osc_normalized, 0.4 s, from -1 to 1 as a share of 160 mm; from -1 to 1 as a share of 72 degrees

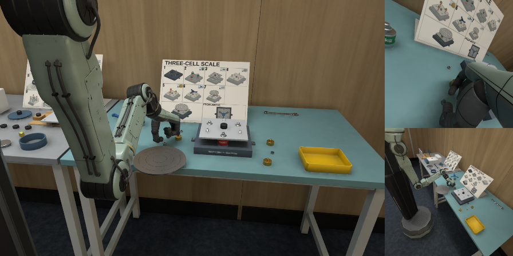R 442 367 868, 0 0 -100, 96 27 0, 9, tips 22 36 129, 24 76 130, 8 52 86, -13 49 77. Base. Camera 19 -536 1405, 47 77 -44, 86 -52 0

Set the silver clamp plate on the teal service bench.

[-0.001, -0.001, 0.218, 0.000, 0.000, 0.000, 0.85, 0.000, 0.000, 0.000, 0.000, 0.000, 0.000, 0.000, -0.001, 0.010, 0.000, 0.000, 0.009, 0.000, 0.000, 0.000]
